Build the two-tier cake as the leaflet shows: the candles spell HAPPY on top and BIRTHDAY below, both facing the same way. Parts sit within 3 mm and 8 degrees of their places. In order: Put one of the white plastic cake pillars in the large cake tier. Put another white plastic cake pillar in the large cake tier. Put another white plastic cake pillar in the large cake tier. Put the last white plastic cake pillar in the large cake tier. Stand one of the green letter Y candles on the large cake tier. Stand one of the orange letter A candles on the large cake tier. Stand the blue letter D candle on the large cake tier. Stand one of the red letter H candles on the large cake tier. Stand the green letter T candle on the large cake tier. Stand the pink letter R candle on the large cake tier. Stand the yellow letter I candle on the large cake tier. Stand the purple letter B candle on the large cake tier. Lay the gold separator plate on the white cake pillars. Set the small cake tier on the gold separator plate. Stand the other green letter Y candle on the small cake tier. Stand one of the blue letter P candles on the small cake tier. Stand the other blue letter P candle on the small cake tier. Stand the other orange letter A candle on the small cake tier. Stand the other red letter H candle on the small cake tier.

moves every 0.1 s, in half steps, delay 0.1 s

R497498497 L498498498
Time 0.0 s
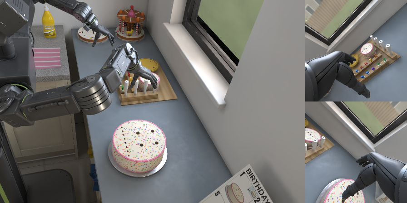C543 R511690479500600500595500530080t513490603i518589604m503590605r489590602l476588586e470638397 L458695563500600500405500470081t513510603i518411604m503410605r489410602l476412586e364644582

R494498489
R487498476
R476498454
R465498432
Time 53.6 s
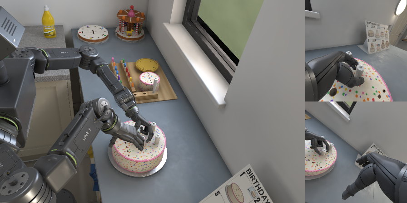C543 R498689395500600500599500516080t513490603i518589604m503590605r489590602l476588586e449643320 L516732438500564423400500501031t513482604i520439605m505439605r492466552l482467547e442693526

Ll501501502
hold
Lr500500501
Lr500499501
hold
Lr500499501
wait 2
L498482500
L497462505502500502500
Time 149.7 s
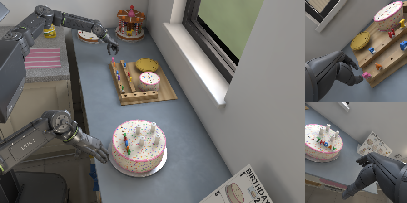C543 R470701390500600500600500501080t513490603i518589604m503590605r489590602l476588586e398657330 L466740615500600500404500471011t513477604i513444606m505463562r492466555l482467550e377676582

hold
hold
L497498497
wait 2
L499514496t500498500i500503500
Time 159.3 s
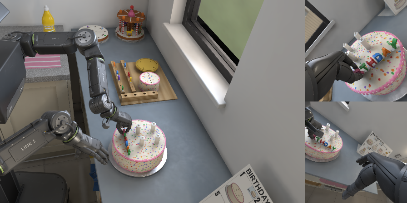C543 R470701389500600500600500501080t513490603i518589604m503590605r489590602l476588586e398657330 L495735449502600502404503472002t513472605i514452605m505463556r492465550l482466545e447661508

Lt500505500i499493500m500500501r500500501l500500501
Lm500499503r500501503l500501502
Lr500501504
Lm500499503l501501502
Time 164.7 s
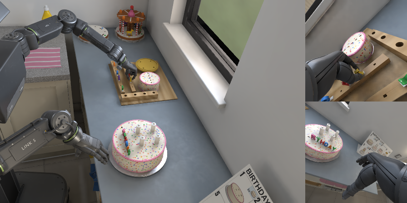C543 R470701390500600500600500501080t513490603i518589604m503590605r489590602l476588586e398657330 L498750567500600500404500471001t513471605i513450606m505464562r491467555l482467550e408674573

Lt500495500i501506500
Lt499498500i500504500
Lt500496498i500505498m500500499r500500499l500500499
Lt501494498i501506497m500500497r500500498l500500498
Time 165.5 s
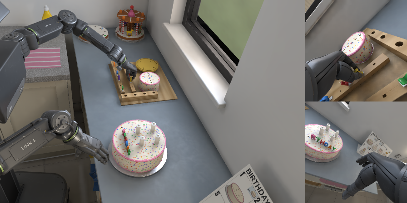C543 R470701390500600500600500501080t513490603i518589604m503590605r489590602l476588586e398657330 L498750567500600500404500471000t513469605i513452606m505463559r492467553l482467548e408674573

hold
Lm500500498r500499498l500499498
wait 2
L498482498
L498464498
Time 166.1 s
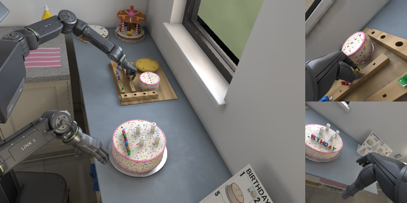C543 R470701390500600500600500501080t513490603i518589604m503590605r489590602l476588586e398657330 L498750567500600500404500471000t513469605i513452606m505463556r492466550l482466545e408674573

L497440495
L497424486
L497418458502500498500
L496422425
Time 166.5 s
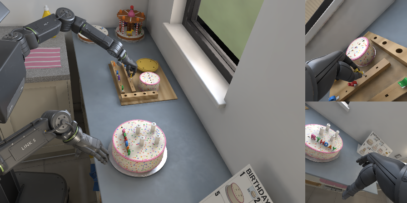C543 R470701390500600500600500501080t513490603i518589604m503590605r489590602l476588586e398657330 L497739564500600500404500471000t513469605i513452606m505463556r492466550l482466545e405671574

L496440395
L494460377
L494472366500502500500e544482474
L493478362e551482469
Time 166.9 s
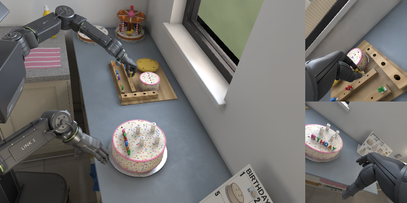C543 R470701390500600500600500501080t513490603i518589604m503590605r489590602l476588586e398657330 L497731546501600501404501471000t513469605i513452606m505463556r492466550l482466545e408668573

L493480362500502498500e557478461
L493482362
L493482362
L493480362
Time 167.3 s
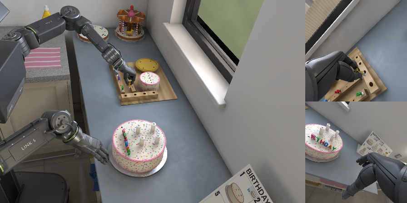C543 R470701390500600500600500501080t513490603i518589604m503590605r489590602l476588586e398657330 L496728523502600501404502472000t513469605i513452606m505463556r492466550l482466545e418665566

L493480362500502498500
L493482362e570482426
L493482362e570478415
L493482362500502500500e567464404
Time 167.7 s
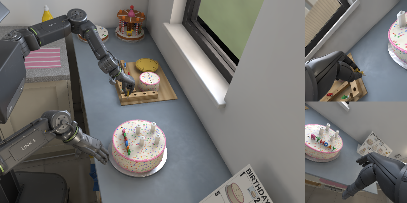C543 R470701390500600500600500501080t513490603i518589604m503590605r489590602l476588586e398657330 L496725500502600501404502472000t513469605i513452606m505463556r492466550l482466545e429662554

L493480362e561454395
L493480362500502498500e555446384
L491480363500502498500e546442373
L491482365e537456377
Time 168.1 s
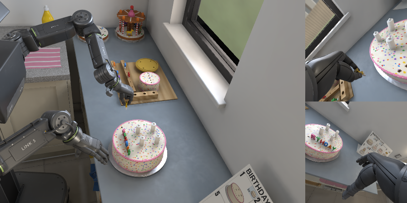C543 R470701390500600500600500501080t513490603i518589604m503590605r489590602l476588586e398657330 L495723477503600501404503473000t513469605i513452606m505463556r492466550l482466545e439654536

L492488369500502498500e530470375
L494500378e524488384
L495520411
L494534446
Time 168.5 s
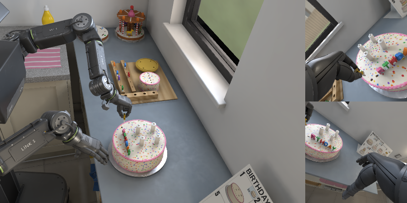C543 R470701389500600500600500501080t513490603i518589604m503590605r489590602l476588586e398657330 L494722457503600501404504474000t513469605i513452606m505463556r492466550l482466545e443651517

L495534477
L497524495
hold
hold
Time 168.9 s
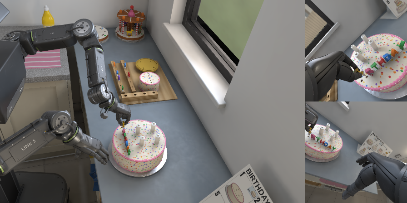C543 R470701390500600500600500501080t513490603i518589604m503590605r489590602l476588586e398657330 L494727454503600501404504474000t513469605i513452606m505463556r492466550l482466545e444654513

hold
hold
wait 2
L497498505
hold
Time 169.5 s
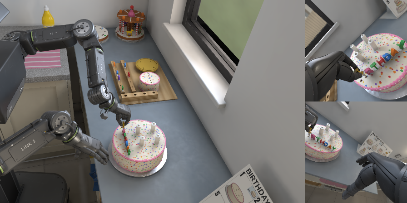C543 R470701389500600500600500501080t513490603i518589604m503590605r489590602l476588586e398657330 L494727454503600501403504474000t513469605i513452606m505463556r492466550l482466545e444654514

L497498505
Lt502492498r500499499
hold
L498500502
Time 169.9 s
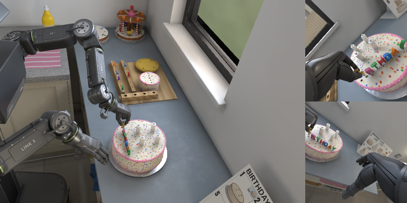C543 R470701389500600500600500501080t513490603i518589604m503590605r489590602l476588586e398657330 L494727454503600501403504474000t513469605i513452606m505463556r492465550l482466545e444654514

hold
L498502502498502500500
L497504505494502501500
L497510505493502504500
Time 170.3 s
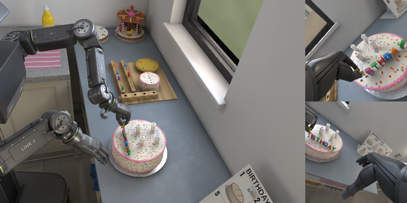C543 R470701389500600500600500501080t513490603i518589604m503590605r489590602l476588586e398657330 L494727454503600500403503474000t513469605i513452606m505463556r492465549l482466545e444654514

L497516505
L497516503
hold
hold
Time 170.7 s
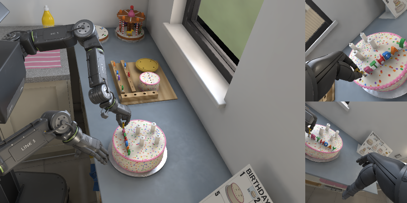C543 R470701390500600500600500501080t513490603i518589604m503590605r489590602l476588586e398657330 L494729455502600498403501475000t513468605i513452606m505463556r492465549l482466545e445655516

hold
hold
hold
L497504503
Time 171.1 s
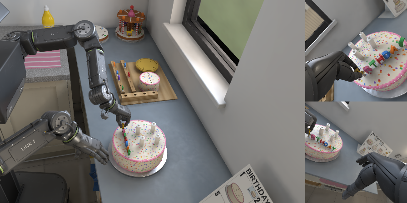C543 R470701389500600500600500501080t513490603i518589604m503590605r489590602l476588586e398657330 L494730455502600498403501475000t513469605i513452606m505463556r492465549l482466545e445656516

L496512501
L496518501
L498520502t501494498i501506498
L498516502t500498499i500502499
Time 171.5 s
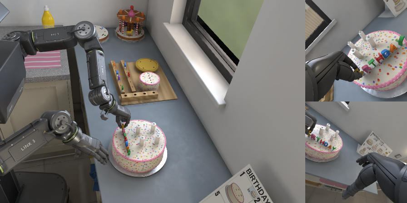C543 R470701389500600500600500501080t513490603i518589604m503590605r489590602l476588586e398657330 L493732455502600498403501475000t513469605i513452606m505463556r492465549l482466545e445657515

L498512502t500501500i500499500
Lt500501500i500499500
Lt500502500i500498500
Lt500503500i499498500
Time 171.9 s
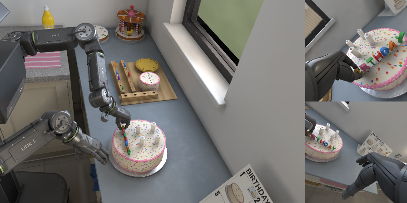C543 R470701389500600500600500501080t513490603i518589604m503590605r489590602l476588586e398657330 L494734455502600498403501475000t513470605i513451606m505463556r492465549l482466545e445659515

Lt500506500i499494500m500500501r500500501l500500501
Lt500507500i499493500m500501503r500500502
Lt500505499i500495499r500500503
Lm500501503r500500503l500500501
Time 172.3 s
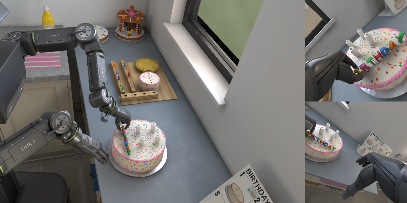C543 R470701389500600500600500501080t513490603i518589604m503590605r489590602l476588586e398657330 L494735455502600498403501475009t513476605i513445606m505464558r492465551l482466546e445659515

Lm500500502l500500501
Lm500500502r500500502l500500501
Lm500500502l500500501
L497490505l500500501
L497474507m500499501r500500501l500500501e496480501
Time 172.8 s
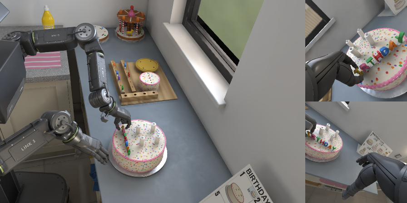C543 R470701389500600500600500501080t513490603i518589604m503590605r489590602l476588586e398657330 L494734455502600498403501475011t513477604i513444605m505464561r492465554l482466547e445658515

L494464528m500499501l500500501
L490464559r500501501l500500501
L485476593r500501501l501501502
L485490618502498500500l500500501e470484597
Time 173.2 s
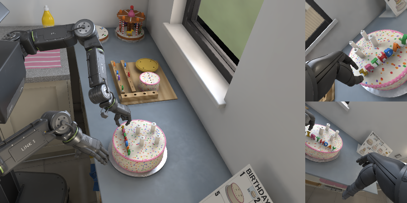C543 R470701389500600500600500501080t513490603i518589604m503590605r489590602l476588586e398657330 L493729460502600498403501475011t513477604i513444605m505464562r492466555l482466548e443654523

L484502632l501501501e463490602
L482508637e455494606
L480510635500498502500e448504609
L480510635e441522613
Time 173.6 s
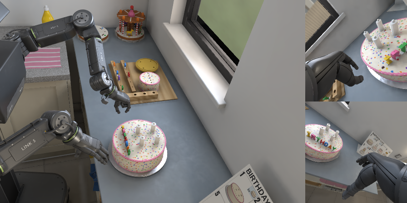C543 R470701390500600500600500502080t513490603i518589604m503590605r489590602l476588586e398657330 L491730481502600498403502474011t513477604i513444605m505464562r492466555l482467550e436653540

L480510635e432532613
L481510637e424550613
L481510637502498502500e418548604
L481512639e412552595
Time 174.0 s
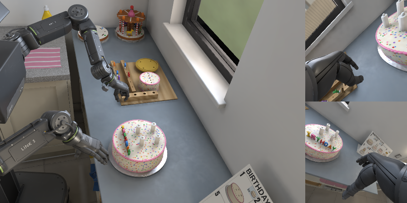C543 R470701390500600500600500502080t513490603i518589604m503590605r489590602l476588586e398657330 L488731503502600498403501474011t513477604i513444605m505464562r492466555l482467550e424659559

L483512639
L482512637
L482510635
L480510635502498502500
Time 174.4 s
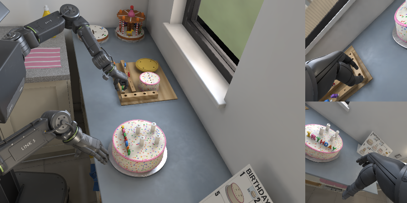C543 R470701390500600500600500502080t513490603i518589604m503590605r489590602l476588586e398657330 L486733526501600499404500473011t513477604i513444605m505464562r492466555l482467550e409666572

L481510637
L481510637
L482510635502498500500
L483510630
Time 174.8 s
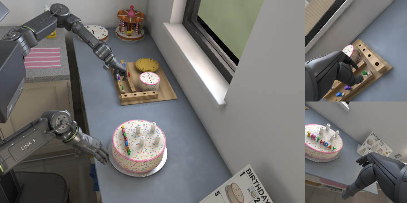C543 R470701390500600500600500502080t513490603i518589604m503590605r489590602l476588586e398657330 L483735549500600499404500473011t513477604i513444605m505464562r492466555l482467550e395670579

L483514612
L488520585
L491522553
L496518528
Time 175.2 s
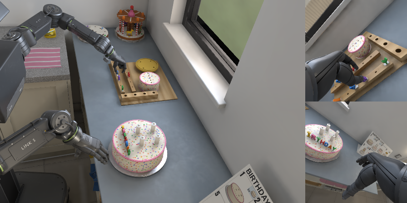C543 R470701390500600500600500501080t513490603i518589604m503590605r489590602l476588586e398657330 L481738566500600499404500472011t513477604i513444605m505464562r492466555l482467550e388672581

L498510511
hold
L498500498
hold
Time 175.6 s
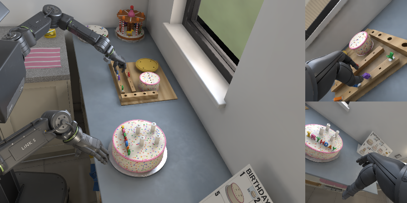C543 R470701390500600500600500501080t513490603i518589604m503590605r489590602l476588586e398657330 L481740569500600500404500472011t513477604i513444605m505464562r492466555l482467550e388673581

hold
hold
hold
L497498495
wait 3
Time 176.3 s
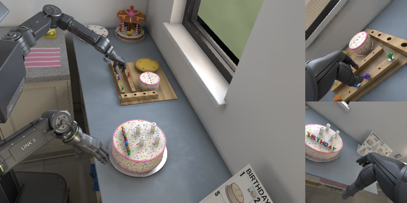C543 R470701390500600500600500501080t513490603i518589604m503590605r489590602l476588586e398657330 L480740568500600500404500472011t513477604i513444605m505464562r492466555l482467550e388673581

hold
L498516498500498502500t500497500i500503500
L498534498500496502500
L498550498t500499500i500500501
L500554498t500499500i500501500
